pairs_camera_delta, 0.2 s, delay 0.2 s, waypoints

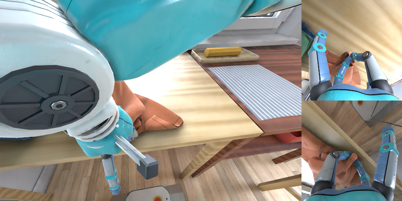R -75 94 249, -3 55 83, -99 9 -9, 2, tips 0 -9 121, 86 0 117, 0 7 120, -84 0 117. L -143 -143 376, 0 71 71, 12 -70 70, 0, tips 0 4 120, 76 0 122, 0 -5 118, -78 0 121. Base. Head -8 45. Camera 253, 0 -71 -71

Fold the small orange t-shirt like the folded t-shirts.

R: position x=+0 y=+1 z=+1 rotation rx=-0.2 ry=-0.4 rz=+0.3 grip=+23 thumb thumb_x=+0 thumb_y=-11 thumb_z=+3 index index_x=+10 index_y=+0 index_z=-7 middle middle_x=+0 middle_y=+13 middle_z=+4 ring ring_x=-13 ring_y=+0 ring_z=-9 | L: position x=-1 y=+0 z=+0 rotation rx=-0.3 ry=+0.0 rz=-0.1 thumb thumb_x=+0 thumb_y=-22 thumb_z=-20 index index_x=+1 index_y=+0 index_z=+0 middle middle_x=+0 middle_y=+29 middle_z=-28 ring ring_x=+0 ring_y=+0 ring_z=+0 | base forward=+0 left=+0 turn_left=+0.0 | head pan=-0.1 tilt=-0.1
